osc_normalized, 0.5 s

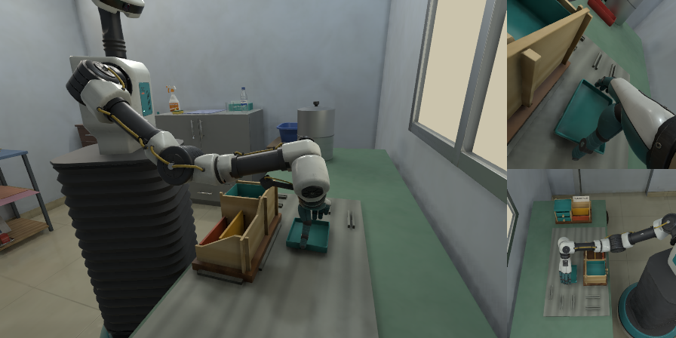R 582 -309 30, -1 0 -100, 35 94 0, 96, tips 16 -26 115, 21 118 117, 4 119 118, -13 120 113, -28 115 94. Base. Camera 447 -884 411, 0 95 -32, 100 -1 -5

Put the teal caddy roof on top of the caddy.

[-0.001, 0.003, -0.046, 0.000, 0.000, 0.000, -1.00, -0.002, 0.002, 0.001, 0.000, 0.004, -0.001, 0.001, -0.042, 0.026, 0.001, -0.047, 0.033, 0.000, -0.042, 0.030, 0.000, 0.000, 0.000]
